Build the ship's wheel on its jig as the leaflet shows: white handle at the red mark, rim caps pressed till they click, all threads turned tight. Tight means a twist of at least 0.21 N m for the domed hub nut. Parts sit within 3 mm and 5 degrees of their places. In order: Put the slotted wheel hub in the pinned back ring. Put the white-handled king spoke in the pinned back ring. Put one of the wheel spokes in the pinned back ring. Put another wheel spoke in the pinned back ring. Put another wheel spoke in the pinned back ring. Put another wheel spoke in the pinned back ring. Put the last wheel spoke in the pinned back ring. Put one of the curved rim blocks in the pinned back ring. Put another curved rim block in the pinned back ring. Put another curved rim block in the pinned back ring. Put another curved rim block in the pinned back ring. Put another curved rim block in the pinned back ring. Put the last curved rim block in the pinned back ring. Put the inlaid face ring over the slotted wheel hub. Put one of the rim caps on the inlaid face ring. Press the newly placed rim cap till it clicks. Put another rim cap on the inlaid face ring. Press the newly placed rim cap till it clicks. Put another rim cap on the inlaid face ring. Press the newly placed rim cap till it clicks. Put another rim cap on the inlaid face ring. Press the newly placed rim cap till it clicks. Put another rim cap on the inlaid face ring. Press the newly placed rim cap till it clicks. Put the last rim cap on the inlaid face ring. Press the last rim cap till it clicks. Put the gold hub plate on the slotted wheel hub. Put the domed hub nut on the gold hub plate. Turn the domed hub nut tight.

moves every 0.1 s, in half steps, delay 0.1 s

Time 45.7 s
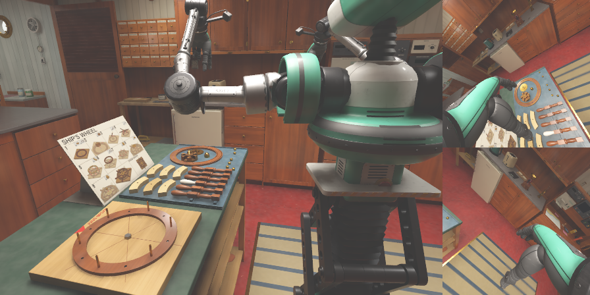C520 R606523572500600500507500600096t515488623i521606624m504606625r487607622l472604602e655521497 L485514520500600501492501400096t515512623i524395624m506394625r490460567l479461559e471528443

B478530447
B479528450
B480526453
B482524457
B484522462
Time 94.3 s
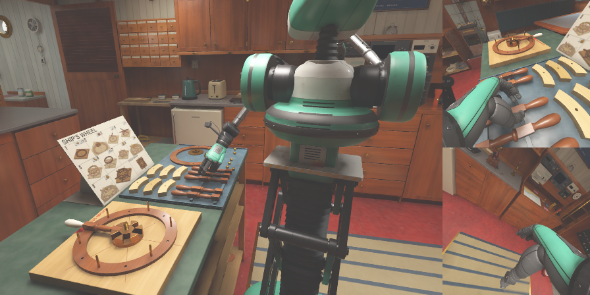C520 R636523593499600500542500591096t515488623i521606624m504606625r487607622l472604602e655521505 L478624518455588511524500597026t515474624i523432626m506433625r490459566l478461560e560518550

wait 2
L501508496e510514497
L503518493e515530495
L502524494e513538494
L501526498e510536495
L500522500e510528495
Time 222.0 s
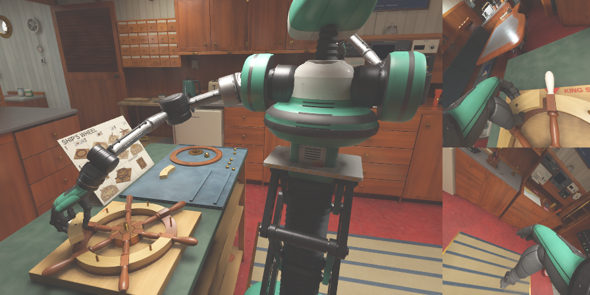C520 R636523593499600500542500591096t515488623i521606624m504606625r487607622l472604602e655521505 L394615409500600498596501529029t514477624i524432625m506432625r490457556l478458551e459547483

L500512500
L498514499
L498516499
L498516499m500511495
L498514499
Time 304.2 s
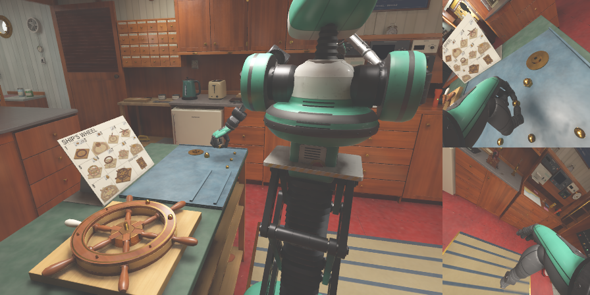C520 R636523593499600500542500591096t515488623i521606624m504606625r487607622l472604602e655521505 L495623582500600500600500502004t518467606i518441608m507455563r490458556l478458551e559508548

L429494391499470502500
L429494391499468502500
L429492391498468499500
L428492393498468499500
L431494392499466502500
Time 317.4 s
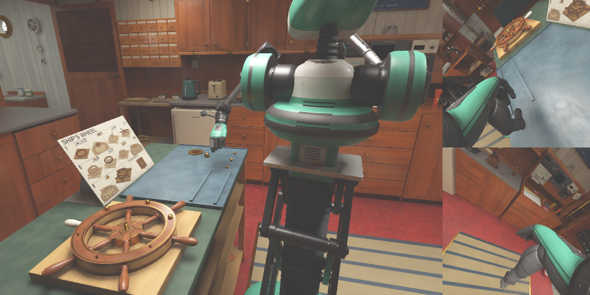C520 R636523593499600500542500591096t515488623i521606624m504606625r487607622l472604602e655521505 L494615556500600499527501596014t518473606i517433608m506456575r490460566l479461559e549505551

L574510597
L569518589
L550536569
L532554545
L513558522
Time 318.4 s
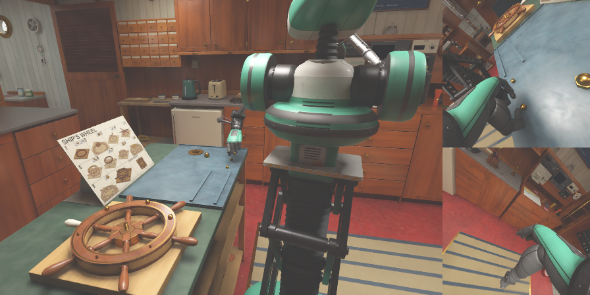C520 R636523593499600500542500591096t515488623i521606624m504606625r487607622l472604602e655521505 L513630580500600499526500596014t518473606i517433608m506456575r490460566l479461559e552524553

hold
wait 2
L502508501500502500500
L504518500
L503528499
L500532500
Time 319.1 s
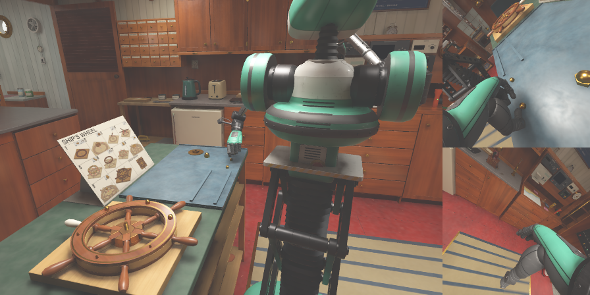C520 R636523593499600500542500591096t515488623i521606624m504606625r487607622l472604602e655521505 L513632580500600500527500596014t518473606i517433608m506456575r490460566l479461559e552525553

L500530500
L500524500
L500516500
L499510497
L500504500
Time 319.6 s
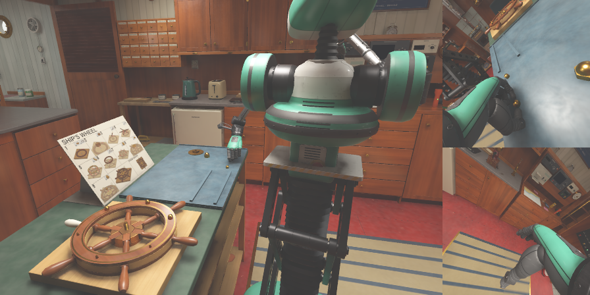C520 R636523593499600500542500591096t515488623i521606624m504606625r487607622l472604602e655521505 L513639580501600500527500596014t518473606i517433608m506456575r490460566l479461559e550531554

hold
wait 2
Lt500495500i501505500
hold
Li501505500
Lt500498500i500505500
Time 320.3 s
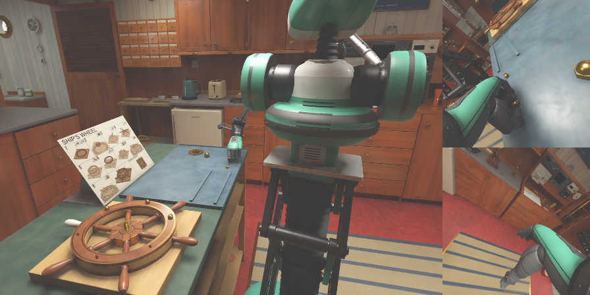C520 R636523593499600500542500591096t515488623i521606624m504606625r487607622l472604602e655521505 L513639580501600500527500596008t518469606i518437608m506456575r490460566l479461559e550532554

Li500505500
Li500501500
Lt500500499i500501499m500500499
Lt501497498i501503498m500500497r500500498l500499498
Lt500495497i501506496r500500497l501500497
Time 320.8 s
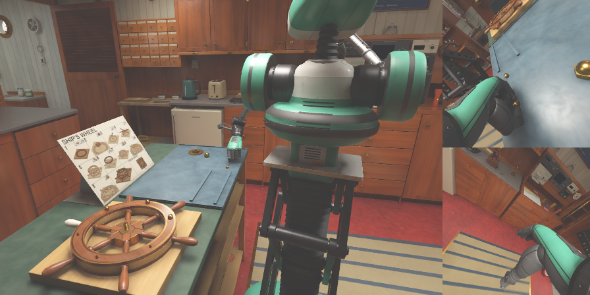C520 R636523593499600500542500591096t515488623i521606624m504606625r487607622l472604602e655521505 L513639580501600500527500596006t517469606i518440608m507456574r490460566l479461559e550532554

Li501505497m500500497l501500497
Lt500495498i501507497m500500497r500500497l501500497
Lm500500497r500500497
Lm500500497l500500498
Lm500500497r500500497l500500498
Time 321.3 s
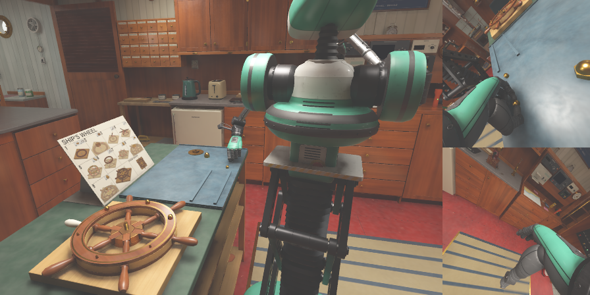C520 R636523593499600500542500591096t515488623i521606624m504606625r487607622l472604602e655521505 L513639580501600500527500596003t518467606i518441608m507456569r490460561l479461555e550532554

hold
Lm500500497r500499497l500499498
hold
L501484498m500500497
L500456496m500499498r499499499l500499499
L495434481500498500500
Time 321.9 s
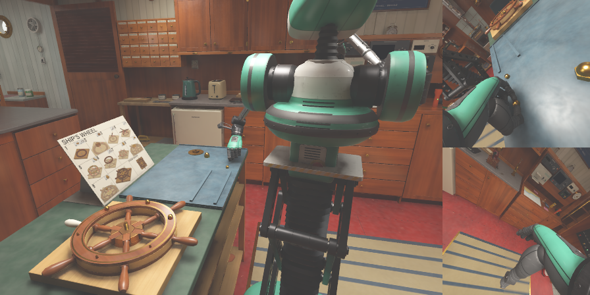C520 R636523593499600500542500591096t515488623i521606624m504606625r487607622l472604602e655521505 L513637580501600500527500596003t518467606i518441608m507456564r491460558l479460552e550531554

L485430451499494502500
L473446421499488502500m500500499r500499499l500499499
L465468396500482500500
L459486383498476499500
L458492381498474499500r500498499
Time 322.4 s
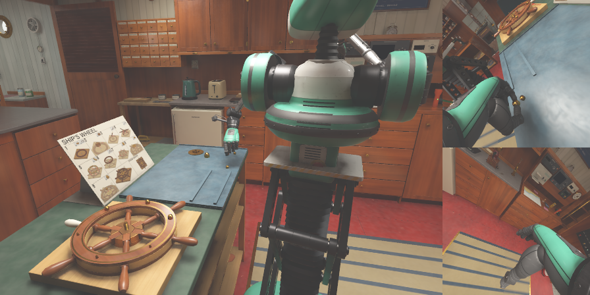C520 R637523593499600500542500591096t515488623i521606624m504606625r487607622l472604602e655521505 L507624561500600501517499599004t518467606i518441608m507455562r490458556l478458551e555514551

L458494381498472499500
L458492381498470499500
L459492379497468501500
L461492380497468501500
L460492382498466499500
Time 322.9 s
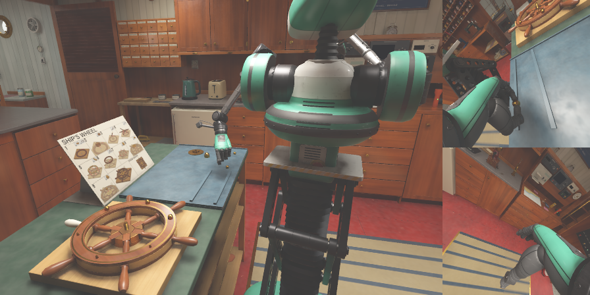C520 R636523593499600500542500591096t515488623i521606624m504606625r487607622l472604602e655521505 L496622530500600500490500599004t518467606i518441608m507455562r490457556l478458551e545507553

L458492383498466499500
L458494381498464499500e403510505
L458492381498464499500
L459492379497462501500
L459492379497462501500
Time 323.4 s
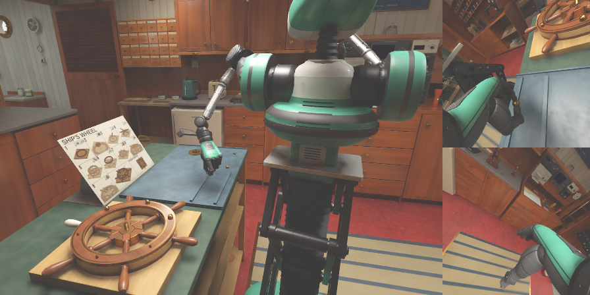C520 R636523593499600500542500591096t515488623i521606624m504606625r487607622l472604602e655521505 L484620498502600499458501591004t518467606i518441608m507455562r490457556l478458551e520507554

L459492379500462500500
L458492381500464500500
L460494382498464499500
L461494380498464499500
L461492380498464499500
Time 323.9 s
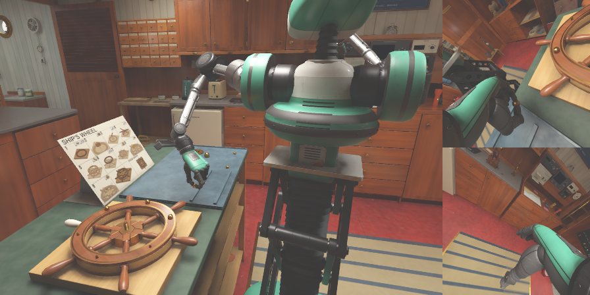C520 R636523593499600500542500591096t515488623i521606624m504606625r487607622l472604602e655521505 L474619466503600500430502571004t518467606i518441608m507455562r490457556l478458551e488514543

L461492380500466500500
L461492380500468500500
L461492380498468499500
L462492378497470501500t499496499i502508496
L463494380499472502500
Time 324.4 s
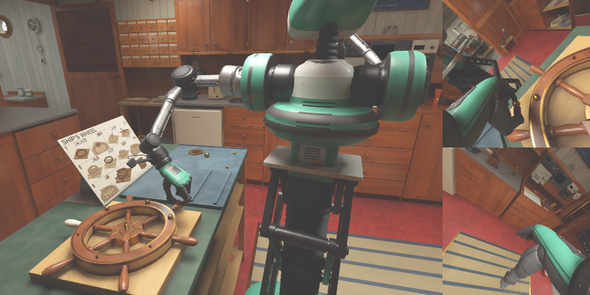C520 R636523593499600500542500591096t515488623i521606624m504606625r487607622l472604602e655521505 L463617435504600500411504546004t518467606i518441608m507455562r490457556l478458551e465526519

L464494383500476500500
L466494388500478500500
L469494398499482502500
L473498410499486502500
L477508431500490500500
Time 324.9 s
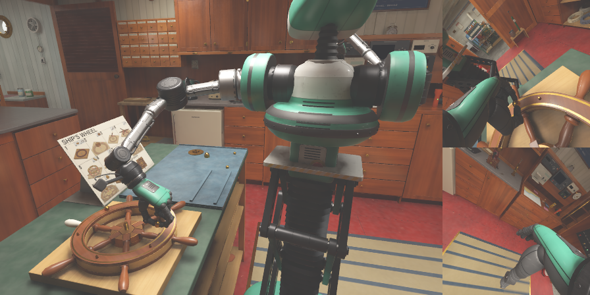C520 R636523593499600500542500591096t515488623i521606624m504606625r487607622l472604602e655521505 L453616405504600501404504527004t517467606i519441608m507455562r490457556l478458551e456534487

L484520453
L491520473
L495510490499500502500
hold
hold
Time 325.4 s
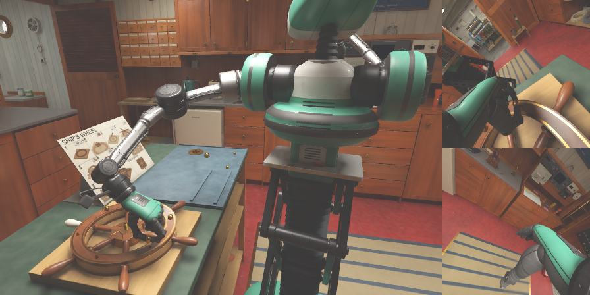C520 R636523593499600500542500591096t515488623i521606624m504606625r487607622l472604602e655521505 L450619396504600501403504523004t517467606i519441608m507455562r490457556l478458551e458538472

hold
hold
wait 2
L498504499
L496510499501500503500
L499512497
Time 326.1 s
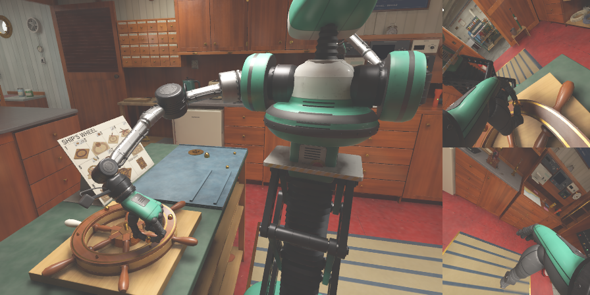C520 R636523593499600500542500591096t515488623i521606624m504606625r487607622l472604602e655521505 L450620396504600501403504523004t517467606i519441608m507455562r490457556l478458551e458539472

L500510500502500501500
L502506501
L504506501
L504504501
L503504503
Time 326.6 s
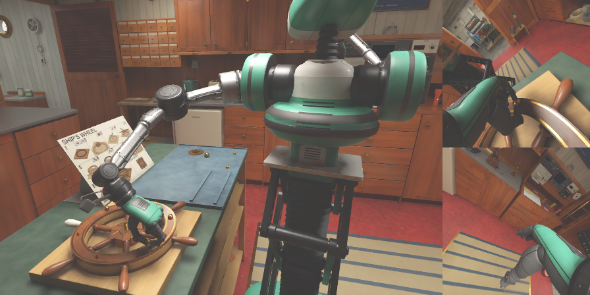C520 R636523593499600500542500591096t515488623i521606624m504606625r487607622l472604602e655521505 L450622396503600502403503523004t517467606i519441608m507455562r490457556l478458551e458539471

L503504503t501495498
L504504501
L502504501
L502506501
L501506498
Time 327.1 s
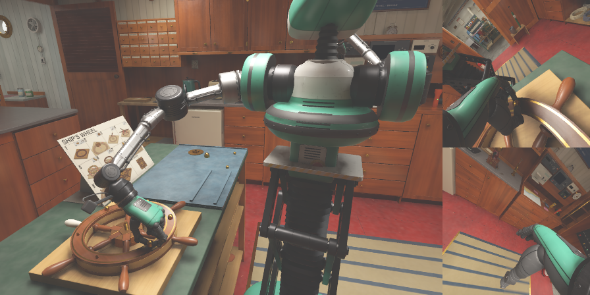C520 R636523593499600500542500591096t515488623i521606624m504606625r487607622l472604602e655521505 L450623397503600502403503524004t518467606i519441608m507455562r490457556l478458551e458540471

L501504498
L500502500
hold
hold
hold
hold
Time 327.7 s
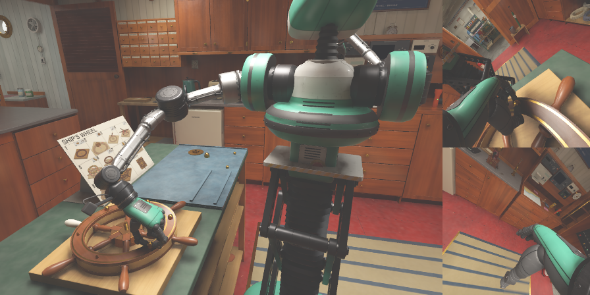C520 R636523593499600500542500591096t515488623i521606624m504606625r487607622l472604602e655521505 L450624397503600502403503523004t518467606i519441608m507455562r490457556l478458551e458540471

hold
Lt500498499i500504498
Lt499500500i500501500
Lt500501500i500499500
Lt500502500i500498500
Lt500503500i500498500
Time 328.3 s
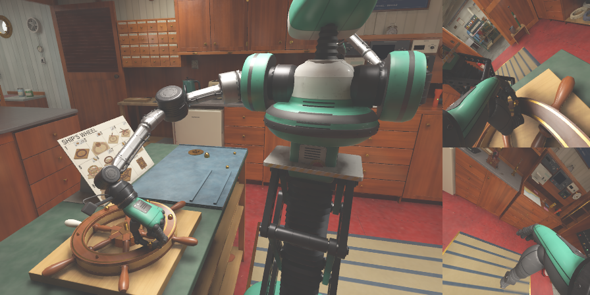C520 R636523593499600500542500591096t515488623i521606624m504606625r487607622l472604602e655521505 L450624397503600502403503523005t518468607i519440608m507455562r490457556l478458551e458540471

Lt500503500i500497500
Lt499506501i499493500m500501504r500502504l500501503
Lt500503500i499494500m500501506
Lt500501500m500499507r500502507l501502506
Lt500500499m500500506r500500504l500501503
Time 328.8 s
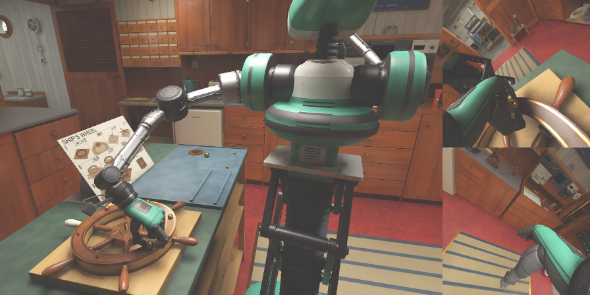C520 R636523593499600500542500591096t515488623i521606624m504606625r487607622l472604602e655521505 L451624397503600502403503523014t518474607i518433608m507456567r490459559l478459553e458540471

Lm500500505r500500504l500500503
Lm500501504l500500502
Li499500499r500500502
Lr500500502
L500494500l500500501
L500488500r500501501
